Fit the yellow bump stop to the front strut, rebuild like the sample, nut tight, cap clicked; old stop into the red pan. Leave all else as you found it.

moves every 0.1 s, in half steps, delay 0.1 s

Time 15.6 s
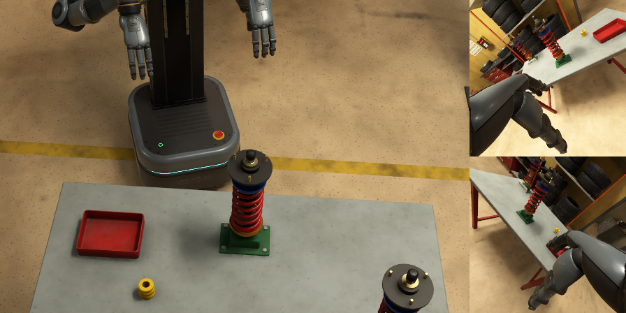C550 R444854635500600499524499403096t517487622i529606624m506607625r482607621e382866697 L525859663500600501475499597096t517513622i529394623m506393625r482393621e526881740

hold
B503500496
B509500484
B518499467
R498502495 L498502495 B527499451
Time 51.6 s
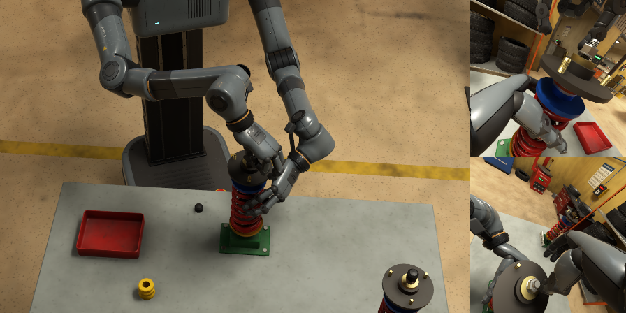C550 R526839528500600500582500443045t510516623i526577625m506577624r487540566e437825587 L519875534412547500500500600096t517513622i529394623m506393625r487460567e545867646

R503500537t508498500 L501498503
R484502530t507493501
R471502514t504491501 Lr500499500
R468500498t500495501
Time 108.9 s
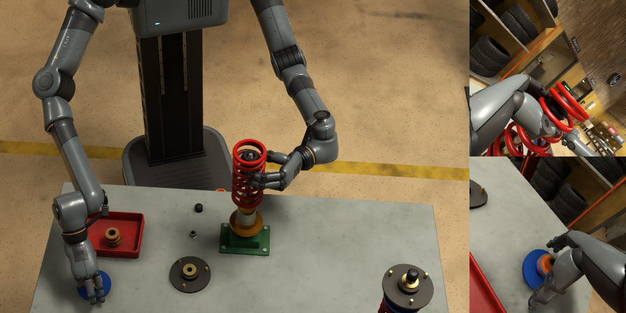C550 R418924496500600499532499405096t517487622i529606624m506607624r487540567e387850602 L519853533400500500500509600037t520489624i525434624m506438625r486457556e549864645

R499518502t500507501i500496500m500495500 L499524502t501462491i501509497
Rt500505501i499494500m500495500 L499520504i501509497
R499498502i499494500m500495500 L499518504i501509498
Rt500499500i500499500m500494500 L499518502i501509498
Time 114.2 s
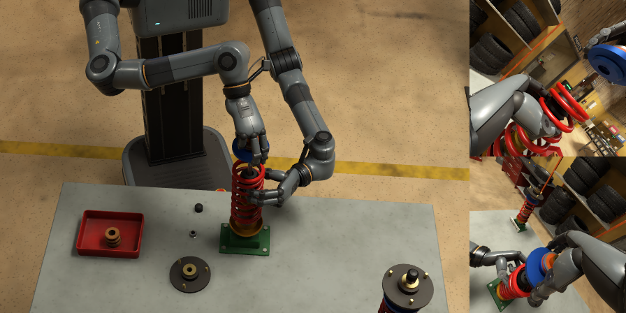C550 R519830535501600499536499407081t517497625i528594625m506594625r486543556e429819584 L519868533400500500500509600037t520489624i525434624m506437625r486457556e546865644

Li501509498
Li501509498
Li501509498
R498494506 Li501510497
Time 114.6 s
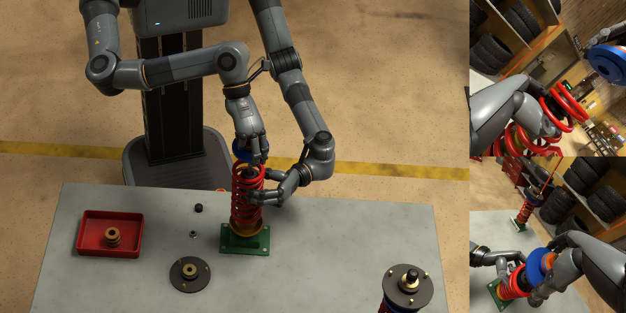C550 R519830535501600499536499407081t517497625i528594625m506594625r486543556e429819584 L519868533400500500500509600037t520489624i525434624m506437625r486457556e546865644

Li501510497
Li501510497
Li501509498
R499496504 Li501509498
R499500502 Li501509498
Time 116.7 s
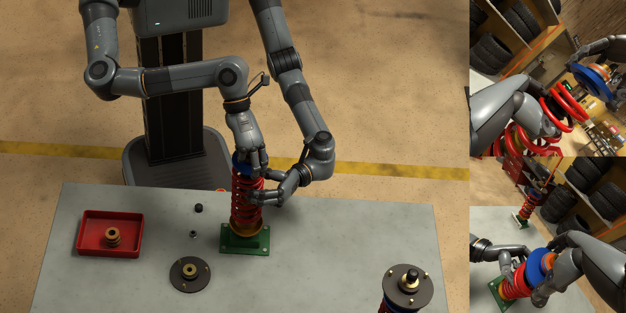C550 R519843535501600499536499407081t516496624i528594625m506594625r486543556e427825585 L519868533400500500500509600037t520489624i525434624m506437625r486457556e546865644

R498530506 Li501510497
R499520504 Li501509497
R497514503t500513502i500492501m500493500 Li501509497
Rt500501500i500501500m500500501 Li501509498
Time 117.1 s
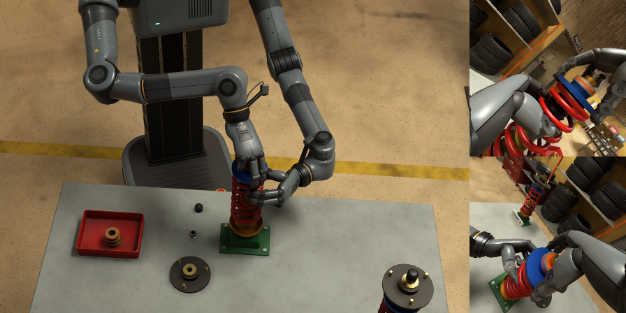C550 R519851535501600499536499407082t516496624i528594625m506594625r486543556e426830586 L519869533400500500500509600037t520488624i525434624m506437625r486457556e546864644

Rt500499500m500501500 Li501509498
Rt500499500i500501500m500501500 Li501510498
Rt500499500i500502500m500502500 Lt502462491i501510497
Rt500499500i500503500m500503500 Li501510497
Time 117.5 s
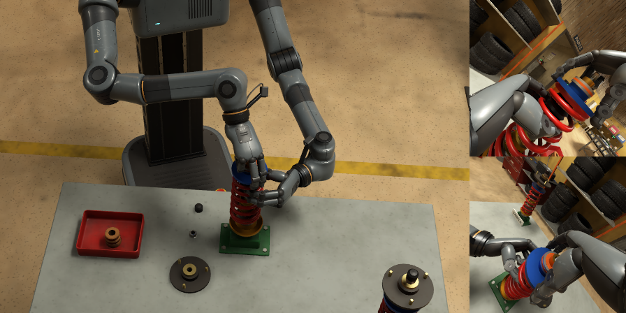C550 R519852535501600499536499407088t517493624i528597625m506597625r486543556e425830586 L519869533400499500500509600037t520489624i525434624m506437625r486457556e546864644

Rt500496499i501509499m500511500r500499504 Li501510497
Rt500495499r500497506 Li501509497
Rt500495499r500498507 Li501509497
Rr500499506 Li501509498
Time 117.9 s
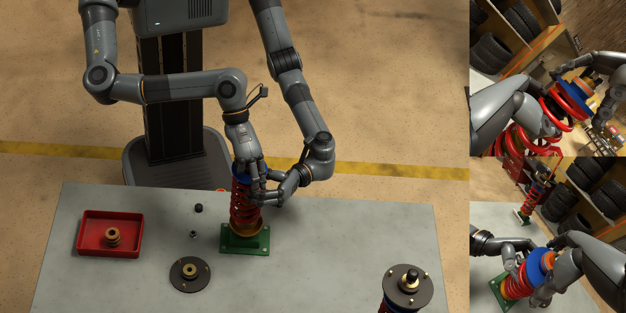C550 R519852535501600499536499407096t516488622i529606623m506607625r487540562e425830586 L519869533400499500500509600037t520488624i525434623m506437625r486457556e546864644

Rr500500504 Li501509498
Rr500500503 Li501509498
Li501510497
Li501510497
Li501510497
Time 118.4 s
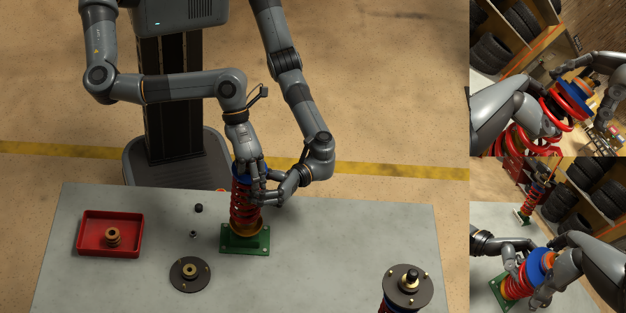C550 R519852535501600499536499407096t516487621i529606624m506607625r487540567e425830586 L519869533400499500500509600037t520489624i525434624m506437625r486457556e546864644

Li501509498
Li501509498
R500486504 L499502504i501509498
R499466504 L499518504i501510497
R499442504 L499528504i501510497
R499422504e511456489 L499526504i501510497
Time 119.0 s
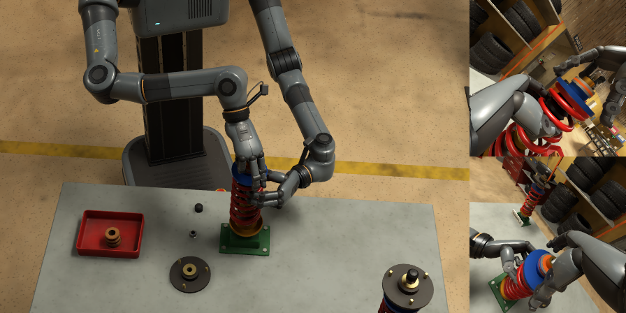C550 R519847535501600499536499407096t516487621i529606624m506607625r487540567e426827585 L519872533400499500500509600037t520488624i525434624m506437625r486457556e545864643

R495414502t500509502i499495501m500494500 L496522505i501509497
R486416497t500515502i499489501m500488500 L497518507i501509497
R469440481500502500500t500514502i499489501m500489500 L495514509t501480498i500505499m500516493
R442474461i499491499m500489500 L494508510501500498500t499500500i500501500m500501500
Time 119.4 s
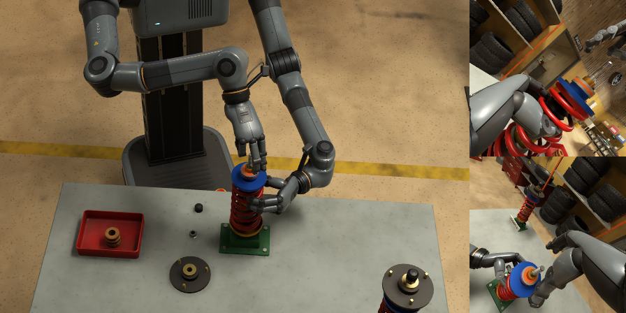C550 R517830534501600499536498407084t516497623i528596626m506599625r487540567e427819583 L520877533400499500500510600037t520488624i525433624m506437625r486457556e545863642

R426510448i499492499m500489500 L494502510t499501500i500499500m500499500
R420536447i499492499m500490499 Lt500502500
R424554453500502500500t500502498i500496500m500495500 Lt500502500i500499500m500499500
R433566457t500501499m500499500 Lt500502500i500498500m500499500
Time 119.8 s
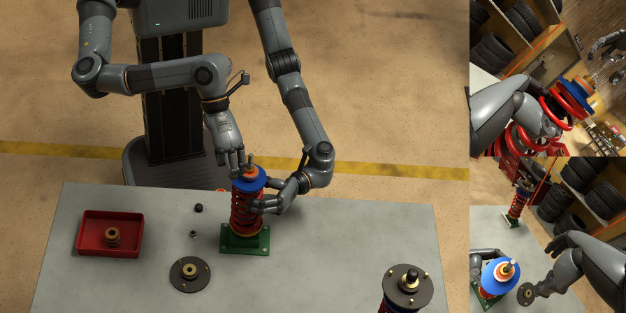C550 R502835522501600499535499406066t517503624i527586624m506586624r487540567e416823583 L520878533400500499500509600042t520491624i526431624m506435625r486457557e545864643

R442578462t500505500i500495500m500496500r500500499e455532511 Lt499506499i501489500m500488499r500502503
R448586469t500501500i500499500m500499500r500499500e459532512 Lt497510499i502481500m500476498
R453592473500502500500t500502500i500499500m500499500r500500501 Lt496516499i502474499m500467497r500503508
R460596476t500511500i500496500m500495500r500500499 Lt496520497i502475498m500463496r500501507
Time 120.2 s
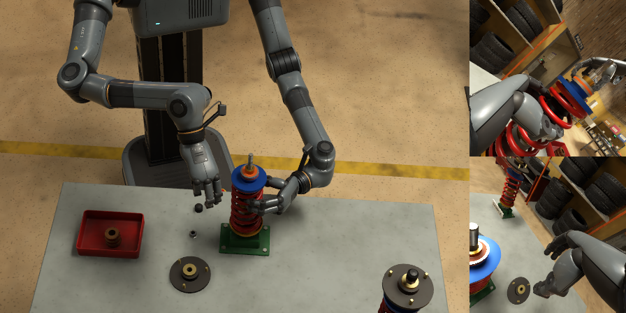C550 R491852514500600499534499406060t517507624i527583625m506584625r487540566e407831586 L520878534400500500500509600063t519498623i527416624m506422624r487458560e545864643

R467600479t500501500i500501500m500501500r500501500 Lt498516497i502483500m500470496r500500507
R470602482t500500499m500502500 Lt500506499i501491500m500488501r500500507
R473604487500502500500t500497500m500503500r500500501 L489498502t501500500m500500503r500500507
R476604489i500501500 Lt501497501m500506503r500500507
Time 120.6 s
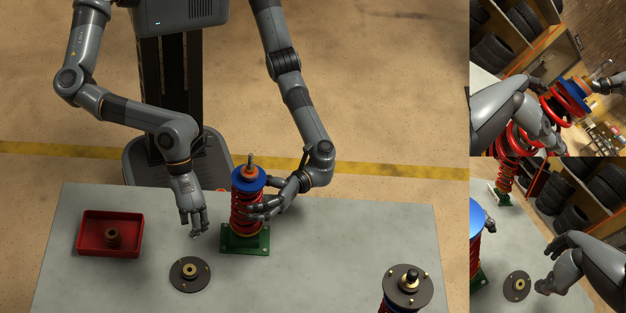C550 R485872509500600500534500406057t517510624i527583625m506583625r487541566e405837589 L520877534400500499499509600096t516516621i529394623m506387621r487460565e545864643

R482604491498502499500e503532514
R485606494498502499500e509532514 Lm500502501
R489604496e516532515
R491600496e522530515
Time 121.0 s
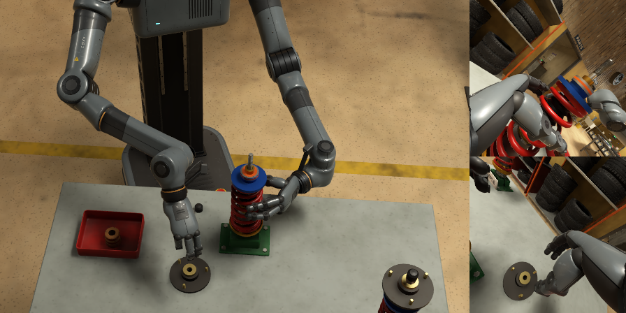C550 R481895507500600500532500405058t517509624i527584625m506584625r487540567e406845592 L520878534400500499499509600096t517513622i529393623m506393624r487461568e545864643

R494582500
R496558500 Lr500499504
R495534502500502500500
R495512502 Lr500499503
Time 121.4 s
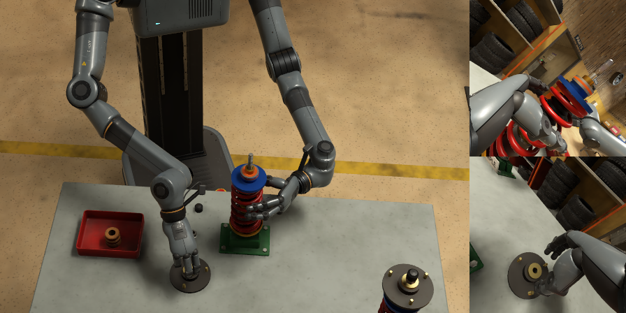C550 R480914506500600500532500405058t517509624i527584625m506584625r487540567e411850595 L520878534400499499499509600096t517513622i529393623m506393625r487460568e545864643

R499500502
hold
Lr500499503
Lr500499502
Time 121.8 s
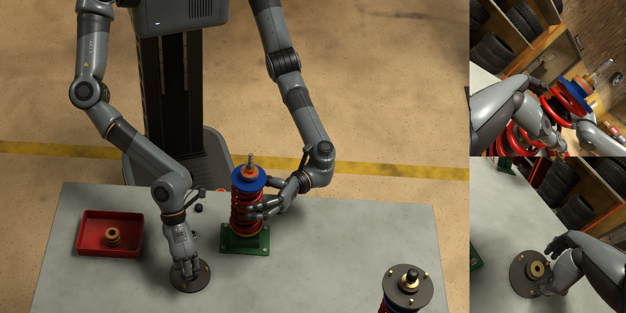C550 R480915506500600500531500405058t517509624i527584625m506584625r487540567e412851595 L520878534400499499499509600096t517513622i529393623m506393625r487460567e545864643

hold
R496496500 L489494502
hold
hold
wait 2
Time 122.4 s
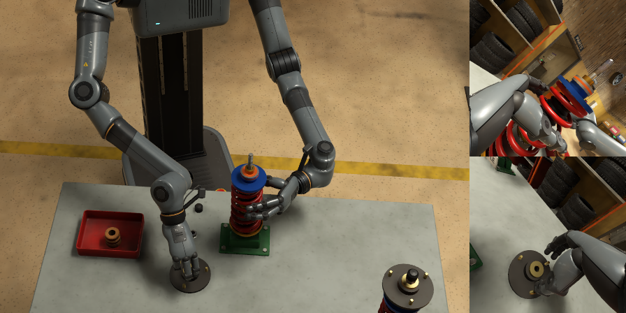C550 R480915506500600500531500405058t517509624i527584625m506584625r487540567e412850595 L520878534400499499499509600096t517513622i529393623m506393625r487460567e545864643

hold
R497500501 Lr500500502
R503512503
R509524505 L490494503
R507530505 L503494503
R505532504t500502500i500497500m500497500 L514494503
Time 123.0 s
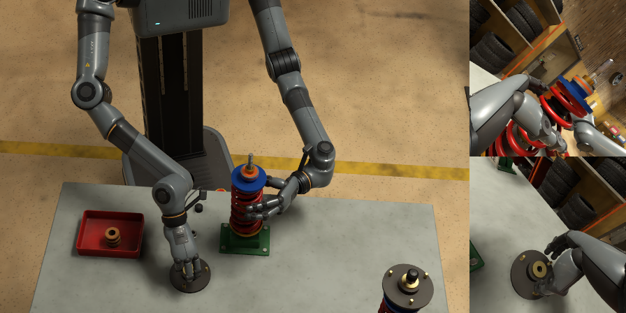C550 R481919506500600500531500405058t517509624i527584625m506584625r487540567e415852596 L520878534400499500500509600096t517513622i529393623m506393625r487460567e545864643

R500530504t500504500i500495500m500495500 L523494502
R501524503t500504500m500495500 L525500503r500501501
R497514501t500504500i500495500m500495500 L516506502
R500504500t500504500i500499500m500495500 L506504500r500500499
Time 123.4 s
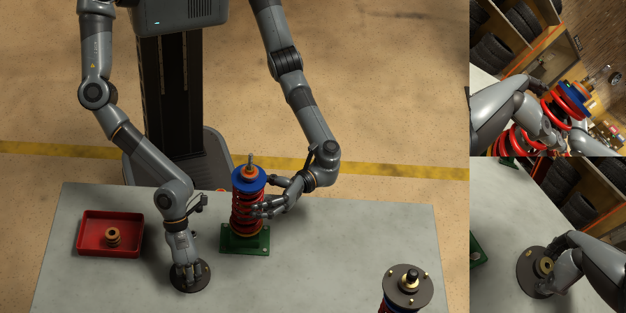C550 R481925506500600500531500405050t517513624i527580625m506579625r487540567e418853597 L524877534400500500500509600096t517513622i529393623m506393625r487460569e547862641

R500500500t500504500i500501500m500495500 L502502501r500499498
Rt500504500i500501500m500501500
Rt500504500m500501500 Lr500500499
R499500502t500504500
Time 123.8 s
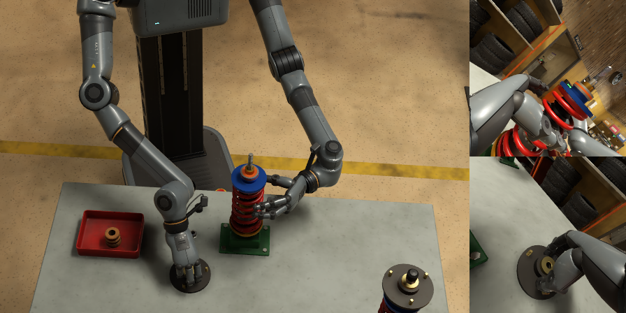C550 R482925506500600500531500405045t517517624i527580625m506578625r487540567e418853597 L525877534400500500500509600096t517513622i529393623m506393625r487459567e547862641

Rt500505500
Rt500505500
Rt500505499i500497500m500496499
Rt501519495i499489499m500489497r500500497
Rt503533489i499483497m500482495
Rt504537486i499481496m500481494r500500497
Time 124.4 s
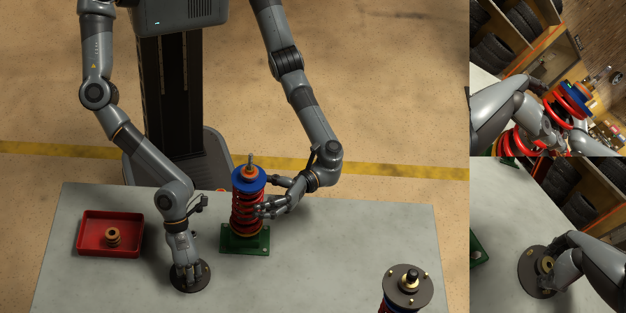C550 R482925507500600500531500405039t517522624i526578625m506577625r487540566e418853597 L525877535400500500500509600096t517513622i529393623m506393625r487460567e547862641

R501500498t504537486i498481496m500480494r500500497 L501500498
R503500497r500500497 L501502496
Rt504537485r500500497
Rr500500497
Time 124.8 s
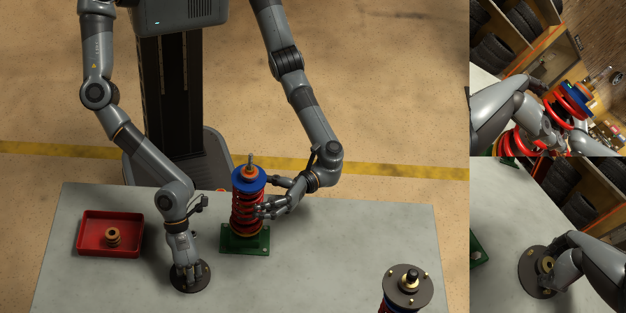C550 R482925506500600500531500405037t517523624i526577625m506577624r487540562e419853597 L525877534400500500500509600096t517513622i529393623m506393625r487460567e547861641

hold
Rm500479493r500501497
hold
hold
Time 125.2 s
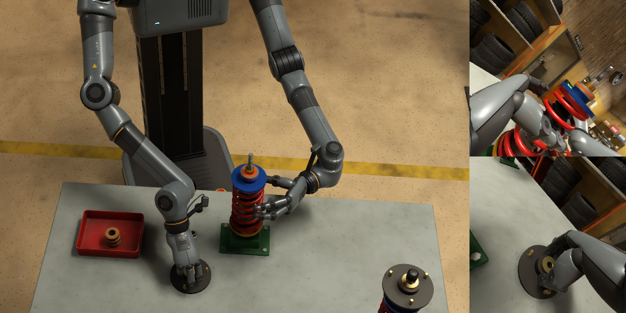C550 R482925506500600500531500405037t516523623i526577625m506577624r487541558e419853597 L525877534400500500500509600096t517513622i529393623m506393625r487460567e547861641

R500486500r500501499
R500468500
R501440498
R502420501498498499500e463476486 L499498504
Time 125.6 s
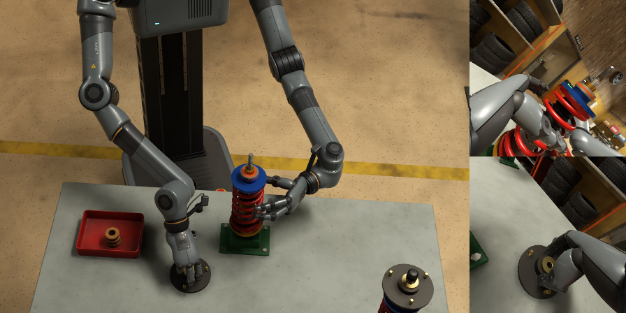C550 R482922506500600500531500405037t516523623i526577625m506577625r487542557e416852596 L525878534400500500500509600096t517513622i529393623m506393625r487460567e547861641

R503400503498496499500
R503390503500494500500
R505386504500492500500
R507386505500492500500
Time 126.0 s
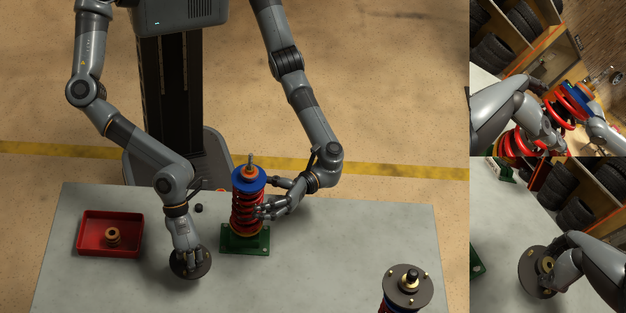C550 R482905507500600500533500406037t516523623i526577625m506577625r487542557e409847594 L525878534400500500500509600096t517513622i529393623m506393625r487460567e547861641

R510386506500492500500
R513386510500492500500e488458480
R516388513500492500500e493456480
R518390514500494500500e498458482
